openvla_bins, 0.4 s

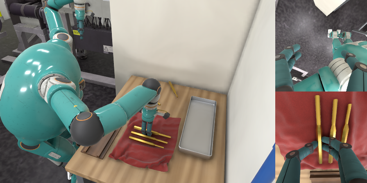R 48 173 909, -1 80 60, -32 57 -76, 8, tips 0 -17 145, 12 9 146, -12 9 146. L -349 -359 1271, -10 81 57, 25 58 -78, 106, tips 0 62 145, 12 -61 146, -12 -61 146. Base. Camera 1583, 1 -80 -60

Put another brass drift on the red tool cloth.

128 128 128 128 128 128 53 128 106 137 128 151 134 128 151 135 128 128 128 128 128 128 216 128 128 128 128 128 128 128 128 128 128 128 128
